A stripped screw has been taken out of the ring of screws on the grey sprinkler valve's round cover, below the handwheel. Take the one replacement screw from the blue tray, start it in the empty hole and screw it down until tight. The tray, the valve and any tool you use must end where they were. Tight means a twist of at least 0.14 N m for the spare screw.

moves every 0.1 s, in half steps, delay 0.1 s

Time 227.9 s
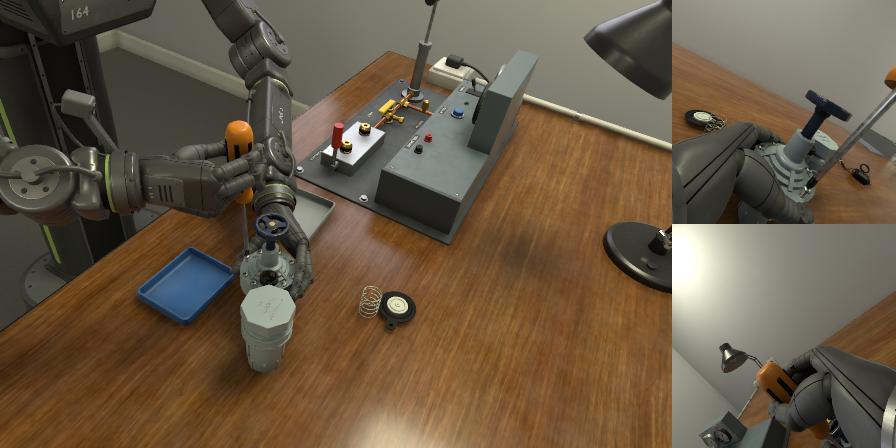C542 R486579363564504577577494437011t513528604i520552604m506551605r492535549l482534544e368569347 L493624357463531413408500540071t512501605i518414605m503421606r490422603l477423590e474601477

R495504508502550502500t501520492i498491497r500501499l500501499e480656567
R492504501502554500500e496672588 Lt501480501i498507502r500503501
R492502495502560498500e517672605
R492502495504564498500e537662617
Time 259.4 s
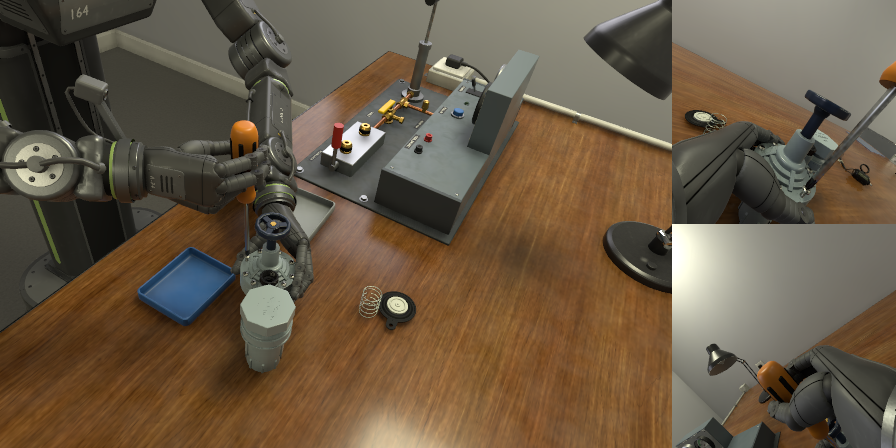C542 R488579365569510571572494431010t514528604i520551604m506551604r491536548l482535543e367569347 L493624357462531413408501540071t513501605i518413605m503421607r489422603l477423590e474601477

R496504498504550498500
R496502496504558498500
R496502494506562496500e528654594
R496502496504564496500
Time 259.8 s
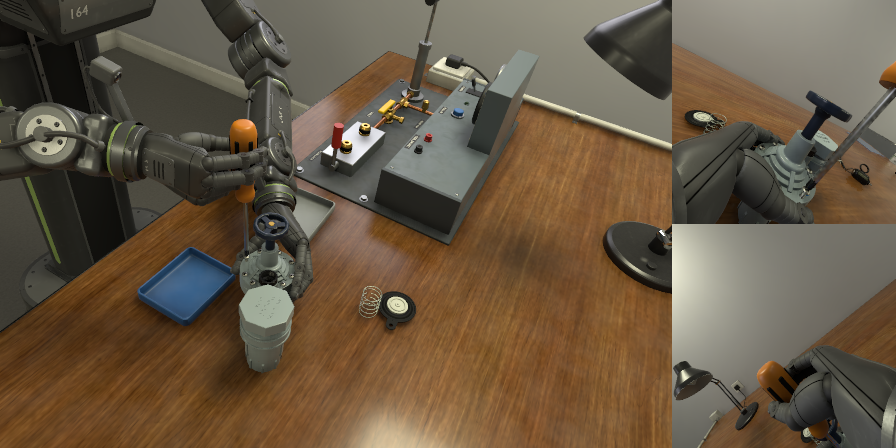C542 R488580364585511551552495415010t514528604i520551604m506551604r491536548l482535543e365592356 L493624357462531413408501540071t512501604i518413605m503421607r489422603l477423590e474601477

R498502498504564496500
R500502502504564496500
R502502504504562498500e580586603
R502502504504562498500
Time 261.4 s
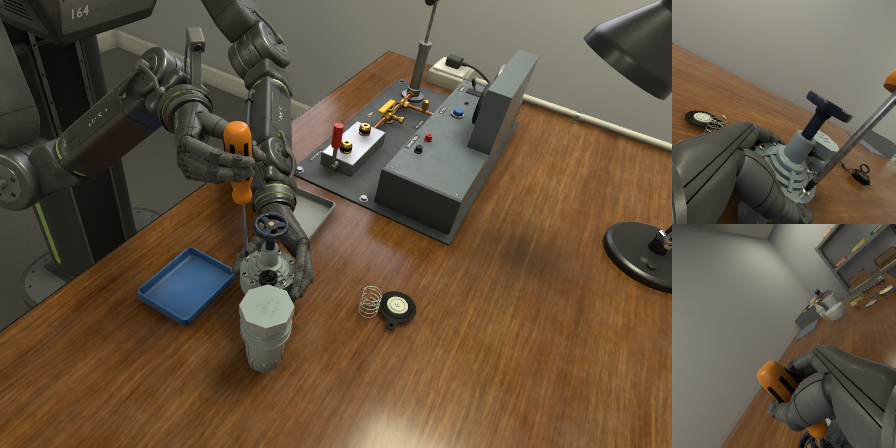C542 R487580361593508465465499406010t514529603i520551604m506551604r491537547l482535542e396625398 L493624357463531413408501540071t512501604i518413605m503421607r489422603l477423590e474601477

Rt499507498i499497499m500497499
Rt500499500i500501500m500501500r499500500
Rr500500501
Rt500499500i500502500m500502500r500500501
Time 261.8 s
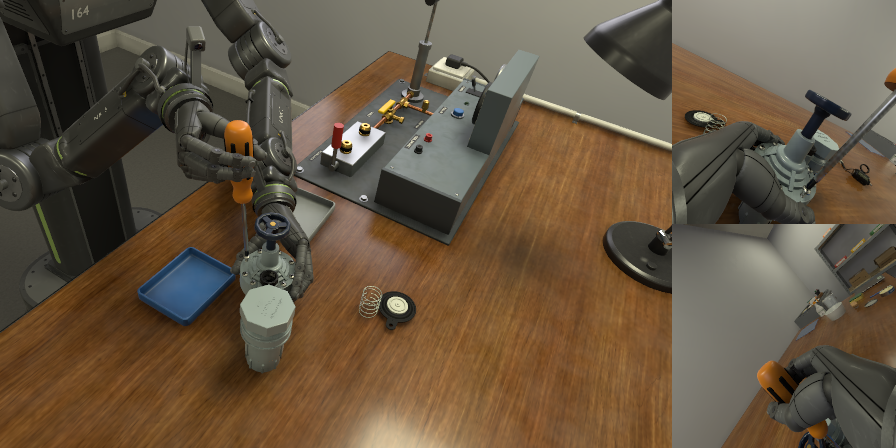C542 R487580361593508465465499406013t514527604i520552604m506552605r491536547l482535542e397624398 L493624357463531413408501540071t513501605i518413605m503422607r489422603l477423590e474601477

Rt500498500i500502500m500502500r501500500
Ri500502500m500502500
Rr500500499
R500498504500498500500t500498500m500502500r500499501l500500501 Lt499480501r501502500
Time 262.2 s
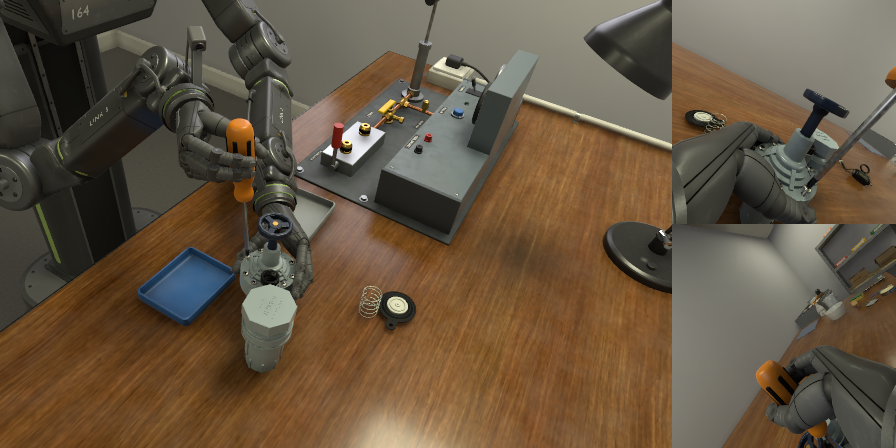C542 R488580361593508465465499406017t514525604i520555605m506554604r492536548l482535542e397624398 L493624357463531413408500539071t515501605i517413605m503422607r489423603l477423590e474601477

R500498502498478500500t499498500i500501500r500499504l500499503
R500498500498454500500t499498501i500501501m499502501r500498505l501497504 Lt497480501
R498498498496432500500t499498501i500502501r500500503l501498505
R496498500496422500500r500500502l500500503e391456383
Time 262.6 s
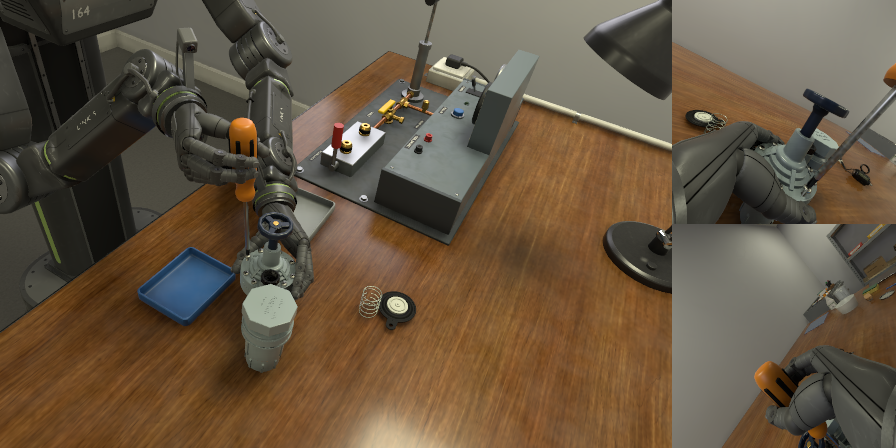C542 R488580361597508479479498402021t513523604i520556605m506556605r492535551l482533546e393624396 L493624357463531413408500539071t514501605i517413605m503422607r489423603l477423590e474601477

R496498500496416502500r500500502l500500502
R498496502498416502500l500500502
R498498502498414502500
R498496504498416502500r500500501
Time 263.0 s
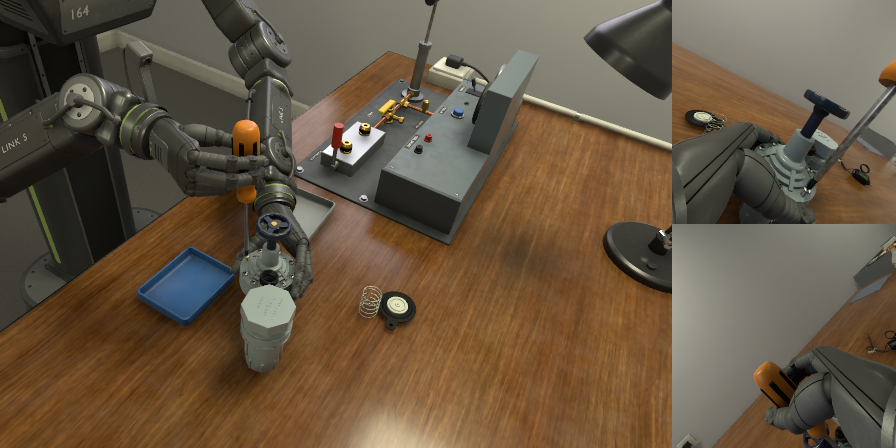C542 R488580363597509523524496403023t513522605i520557606m505557605r492535554l482533549e377616376 L493624357463531413408500539071t513501605i517413605m503422607r489423603l477423590e474601477

R496496500498430500500l500500501 Lt497480501
R494494496500448500500
R494496494500462500500r500499501
R496496498500468502500
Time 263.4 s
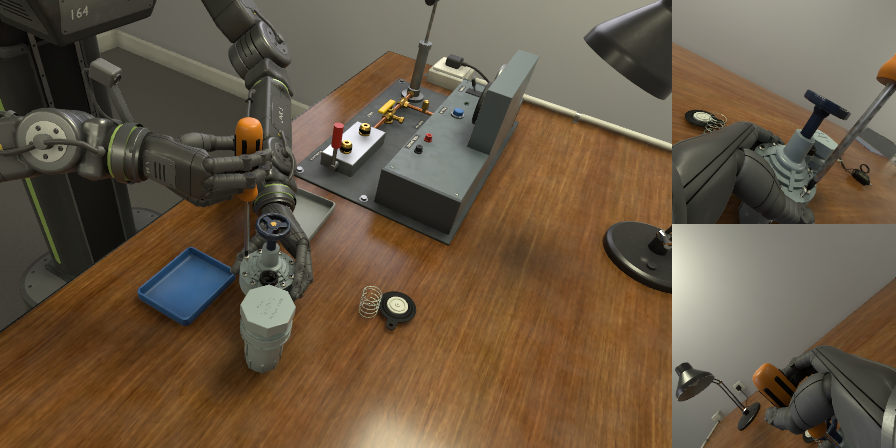C542 R488580364581509557558495419023t513522605i520557606m505557605r492535554l482533550e366594358 L493624357463531413408500539071t512501605i518413605m503422607r489423603l477423590e474601477

R498498500498470500500
R498498498498472500500
R497498492498472500500
R493498490498470500500
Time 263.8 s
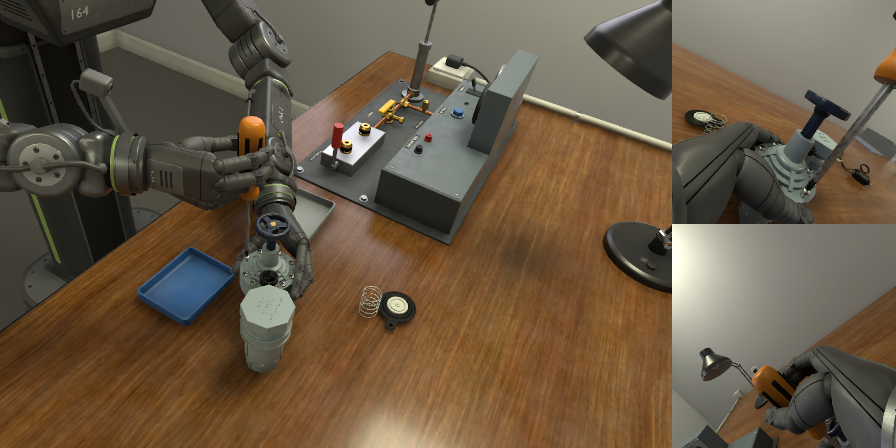C542 R488579365570509571571495430023t513522605i520557606m505557605r492534555l482533550e366576349 L493624357463531413408500539071t512501605i518413605m503422607r489423603l477423590e474601477

R493500492498468502500
R494502500498464504500
R498502502498458504500
R502502504496444504500
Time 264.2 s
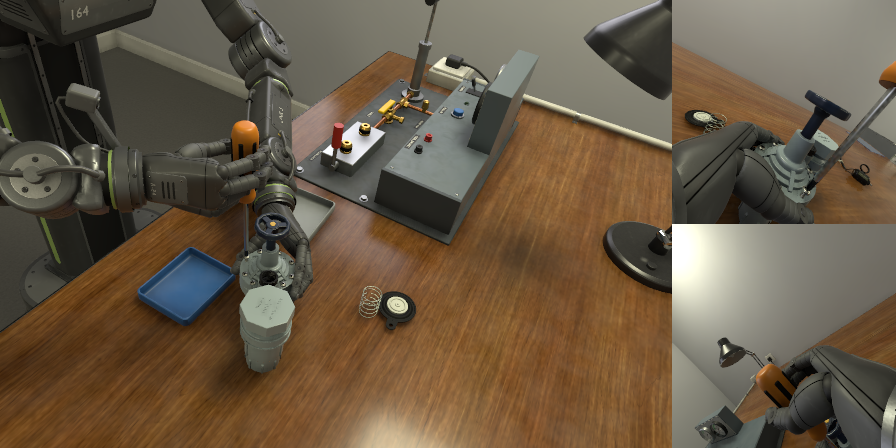C542 R486579364557509582582494444023t513522605i520557606m505557605r492534555l482533550e370560346 L493624357463531413408500539071t512501604i518413605m503422607r489423603l477423590e474601477

R502502502496430504500
R502502502496420504500
R498500502496428504500
R498500504498452502500
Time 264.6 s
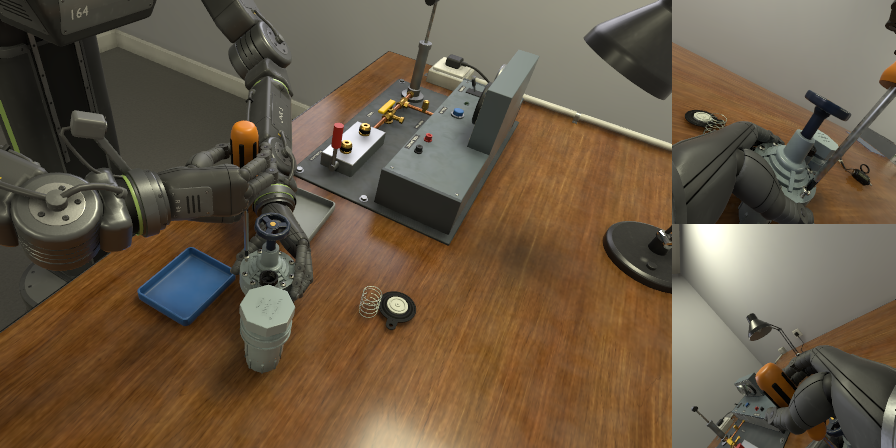C542 R486580364523511597597495478023t513522605i520557606m505557605r492534555l482533550e383556345 L493624357463531413408500539071t512501604i518413605m503422607r489423603l477423590e474601477

hold
hold
Rt500506500i500494500m500495500
hold
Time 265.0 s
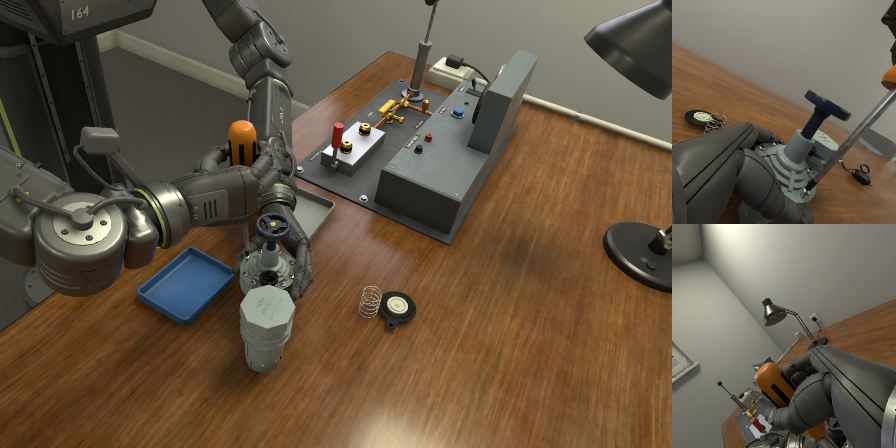C542 R485580364508512599600495493023t513522605i520557606m505557606r492534555l482533550e392556347 L493624357463531413408500539071t512501604i518413605m503422607r489423603l477423590e474601477

Rt500504500i500494500m500494500
Rt500506498i499497499m500498499
Rt501516495i498493498m500494497r500500498l501501498
Rt502525491i498490496m500491495
Rt503525490i498488495m499490494r500500498
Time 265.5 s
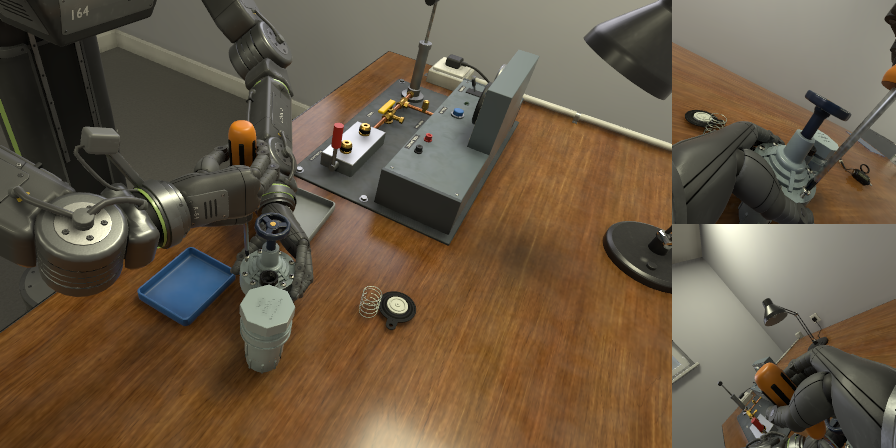C542 R485580364508512599600495493017t513524605i520554606m505553606r492534555l482533550e392556347 L493624357463531413408500539071t512501604i518413605m503422607r489423603l477423590e474601477

R500502502i498487495m499489495r500500498l500500498
R500504502500508500500t502523491r500500498l500500498
R498504504500526500500r500500498
R498502504502544500500m500493497r500501498l500500498
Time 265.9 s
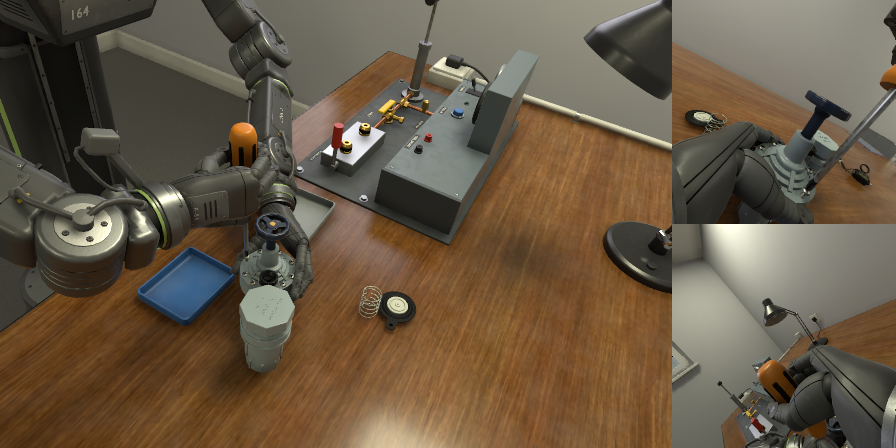C542 R485580364508512599600495492011t514528604i519552604m505550604r492535551l482533547e392556347 L493624357463531413408500540071t511502604i518413605m503422607r489423603l477423590e474601478

R496500504502554500500
R498500504502558500500 Lt501480501
R498498504502560500500t500521492i499490497r500501498l500501498
R498498504502560498500
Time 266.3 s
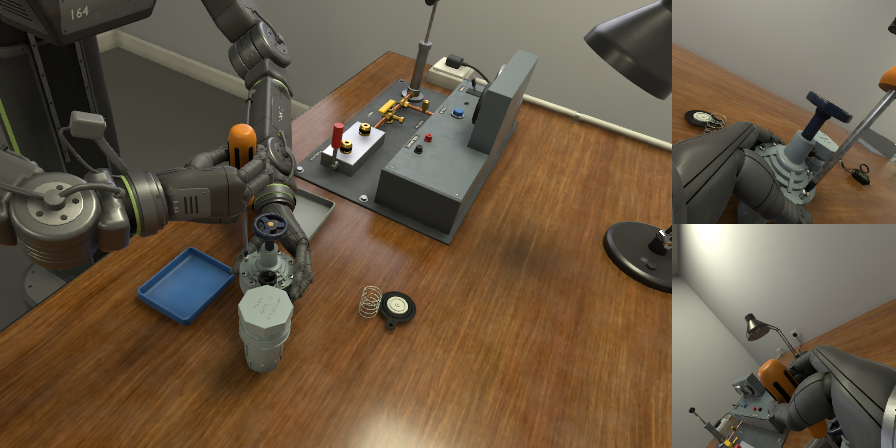C542 R486580364534511594594494467010t514528604i519551604m505549604r492536549l482534545e380557345 L493624357463531413408501540071t510502604i518414605m503422607r489423603l477423590e474601477

R498498504504560498500
R500500504502554500500
R502502506502542502500
R503502514500528502500
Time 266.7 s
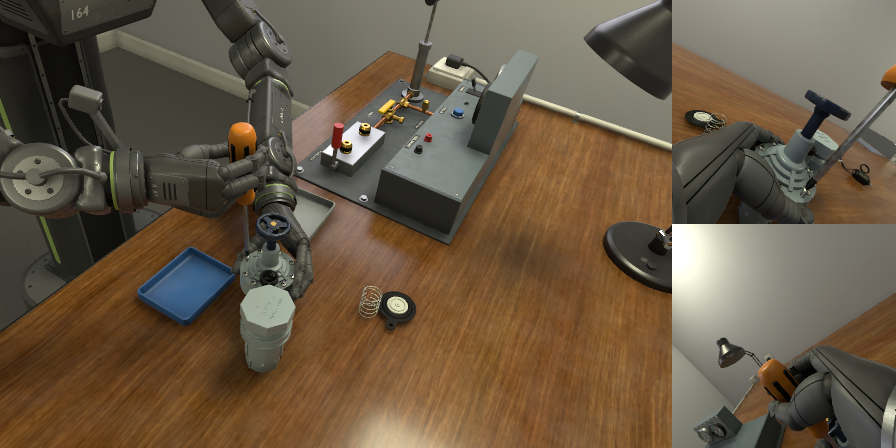C542 R487580364563509577578494438010t514529604i519552605m505549604r492537547l482535543e369563346 L493624357463531413408500540071t512501604i518413605m503422607r489423603l477423590e474601477

R505498518500518500500e489634539
R496500504500520500500e490652557
R492502493502522500500t500521491m500495498r500499500l500501499
R491502487502528498500
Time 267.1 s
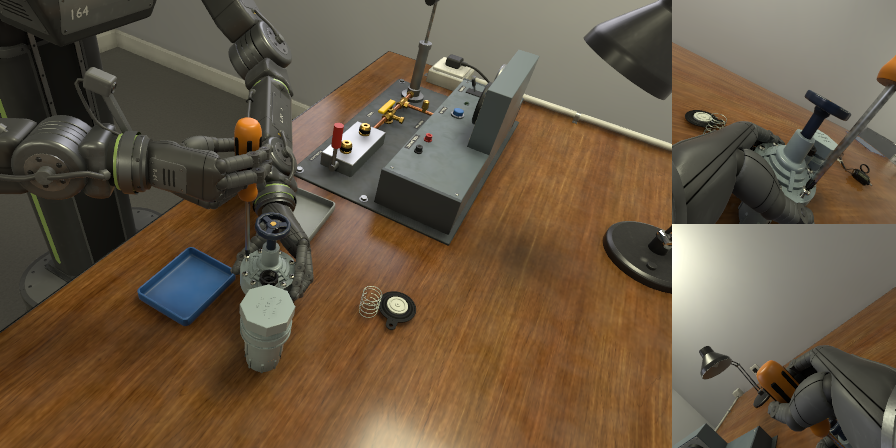C542 R488580366572511569569495428010t513528604i519551605m505549604r492537547l482535543e366581351 L493624357462531413408500540071t512501604i518413605m503422607r489423603l477423590e474601478

R495502492502540498500
R498502496502552496500
R500502496504560496500
R500500496504564496500 Lt501480501
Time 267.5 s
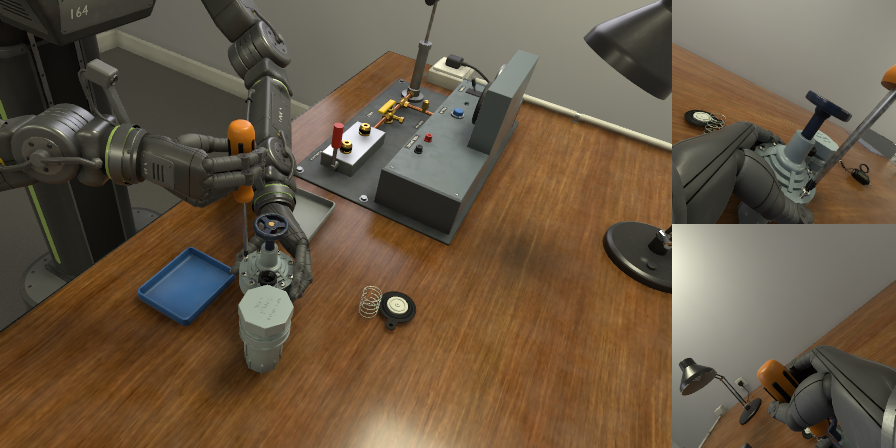C542 R487580364583510555555495417010t513529603i519551605m505549604r492537547l482536542e368604364 L492624357462531413408501540071t511501604i518413605m503422607r489423603l477423590e474601477

R500500496504564498500
R502500500504564498500t499520492
R502500502504564498500e586558632
R504500504504564498500e577536607
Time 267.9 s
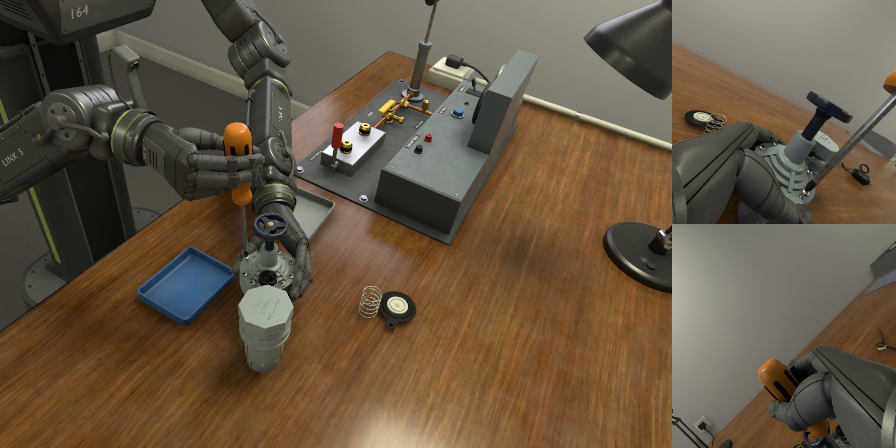C542 R487580362597509524524496403009t514529603i519552605m505549604r492537547l482536542e380622387 L493624357463531413408501540071t511501604i518413605m503422607r489423603l477423590e474601477

R504500504502562498500e567518580 Lt503480501
R506498504502562496500e562508558
R506498504502562496500e562498538
R506498506500554496500e555494522
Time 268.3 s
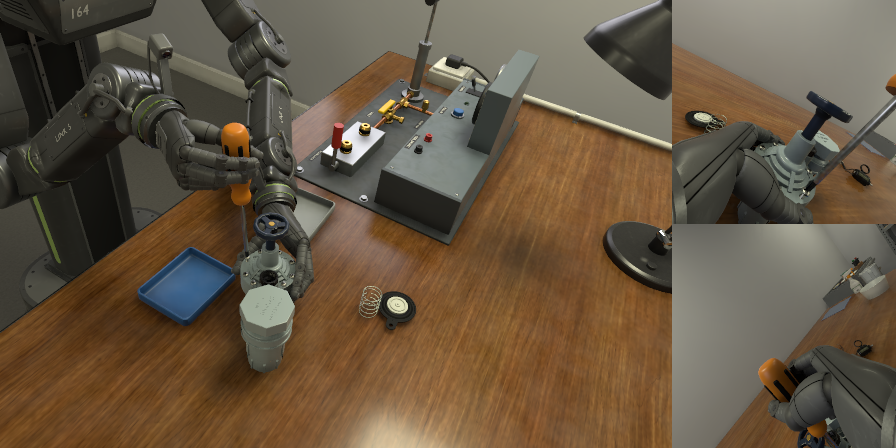C542 R487580361599509490490498401009t514529603i520552605m506549604r492537547l482536542e390627401 L493624357463531412408501539071t511501604i518413605m503421607r489423603l477423590e474601477

R506498506500538498500
hold
Rt497519492i499489496
hold
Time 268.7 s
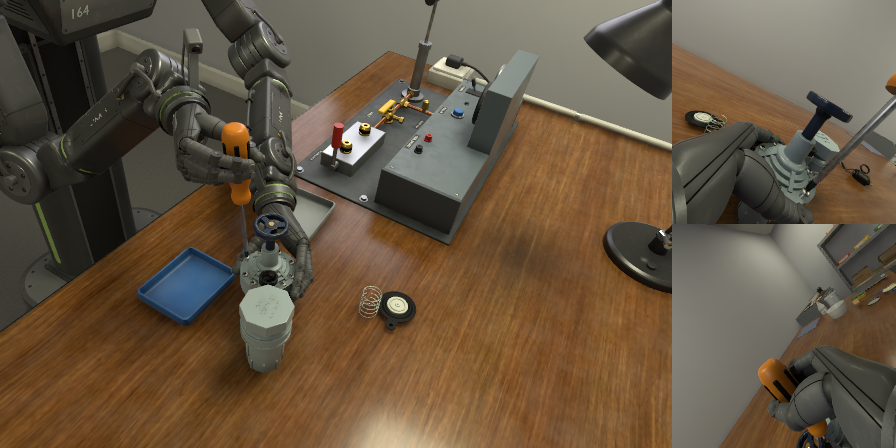C542 R487580361594509466466499406009t514529603i520552605m506549604r492537547l482536542e397626405 L493624357463531412408501540071t512501604i518413605m503421607r489423603l477423590e474601477

R504498504498500498500
hold
R506494504
R506492504t497517494i498491498
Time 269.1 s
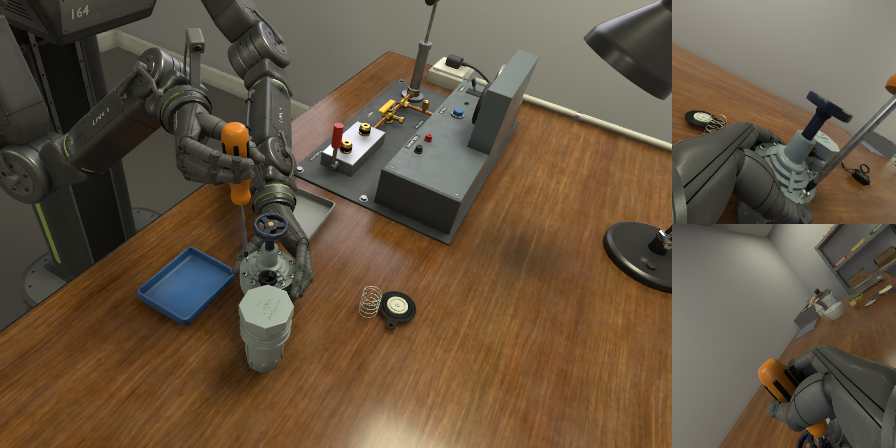C542 R487580361593509465465499406009t514529603i520551604m506549604r492537547l482536542e398626405 L493624357463531413408501540071t512501604i518413605m503421607r489423603l477423590e474601477

Rt499507498i499496499m500498499 Lt504480501m499514498
Rt500499500i501500500m500501500
R504494506t500499500i500501500
R504494506t500499500i500501500m500502500
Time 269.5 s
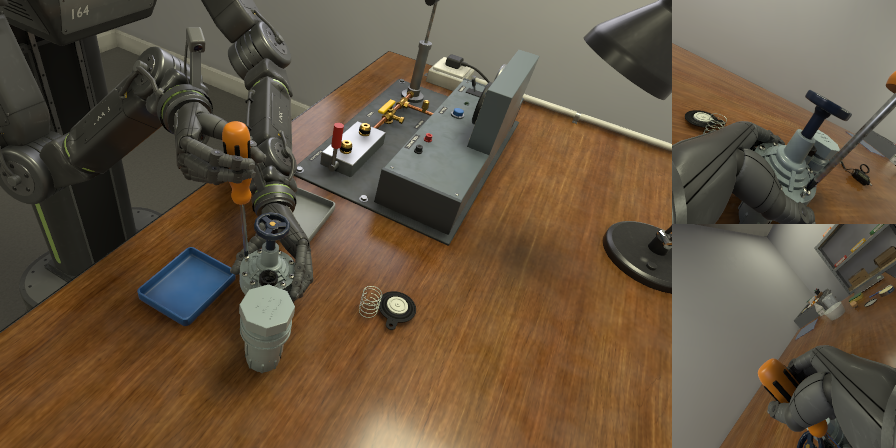C542 R487580360593509465465499406011t514528604i520553605m506550604r492536547l482536542e398626405 L493624357463531413408501540071t513501605i518413605m503422607r489423603l477423590e474601477

Rt499499500i500502500m500502500 Lt500480501m500513498
Rt499498500m500503500
hold
Rm500501500 Lt498480501
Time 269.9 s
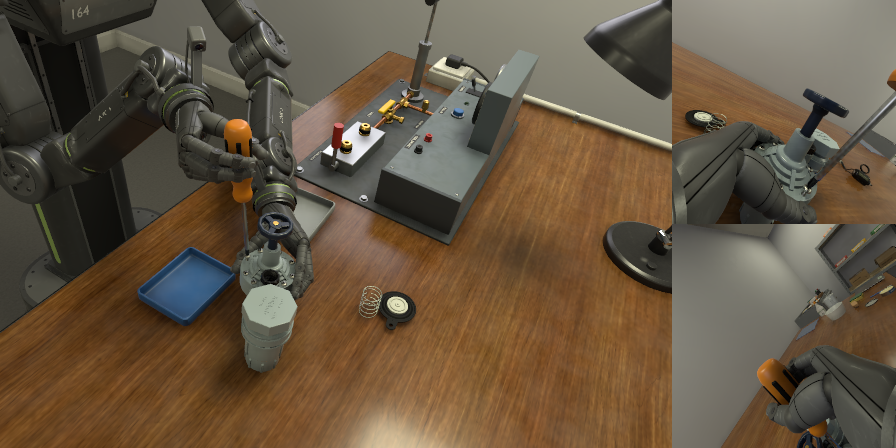C542 R487580361593509465465499406016t514526604i521555605m506552604r492536547l482536542e398626405 L493624357463531413408501539071t515501605i517413605m503422607r489423603l477423590e474601477

Rm500502500r500500501l500499501
R500498502500498500500t500498500i499501500m500503500r500498503l501497502
R500498500498478500500m500503501r500498505l500499503e469494454 Lt497480501
R500498498498454500500t499498501r500499503l501499505e433488416
R498500498496432500500t499498501i500501501r500499505
